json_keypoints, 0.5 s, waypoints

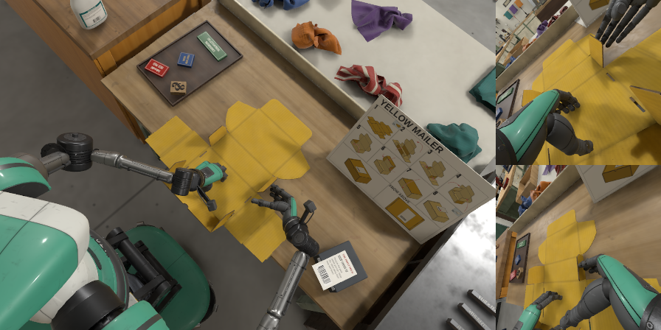R 527 -141 96, -22 93 -30, 78 -1 -62, 96, tips 15 -12 123, 21 105 124, 4 107 125, -12 107 122, -28 105 102. L 439 9 21, -10 -2 -99, -100 -1 10, 70, tips 15 -4 125, 21 -88 125, 4 -89 124, -12 -91 122, -28 -92 108. Base. Camera 243 -272 1183, 27 21 -94, 71 -70 5
{"right": {"points": [553.7, -252.2, 131.6, 481.9, -139.9, 132.1, 572.8, -141.4, 60.1], "thumb": [14.7, -12.3, 122.9], "index": [20.7, 105.0, 124.5], "middle": [3.8, 106.7, 124.8], "ring": [-12.5, 106.8, 121.8], "little": [-28.3, 104.5, 102.1]}, "left": {"points": [450.7, 10.8, 140.1, 394.2, 8.6, 25.1, 483.5, 9.3, 16.3], "thumb": [15.1, -4.1, 124.7], "index": [20.6, -88.5, 124.9], "middle": [3.8, -89.3, 124.2], "ring": [-12.4, -91.0, 121.5], "little": [-28.0, -92.4, 108.1]}, "base": [0.0, 0.0, 0.000]}

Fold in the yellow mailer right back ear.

{"right": {"points": [575.6, -167.9, 145.3, 478.3, -92.5, 94.4, 583.9, -75.8, 49.3], "thumb": [14.7, -12.5, 123.2], "index": [21.1, 106.8, 123.6], "middle": [3.8, 106.2, 125.3], "ring": [-12.5, 106.6, 121.9], "little": [-28.2, 104.7, 102.2]}, "left": {"points": [451.2, 12.1, 125.5, 386.6, 10.9, 13.4, 482.3, 11.6, -0.1], "thumb": [15.3, -1.9, 124.4], "index": [21.7, -94.3, 125.6], "middle": [3.8, -92.6, 126.2], "ring": [-12.4, -91.8, 121.6], "little": [-27.2, -92.9, 108.2]}, "base": [0.2, -0.3, 0.000]}
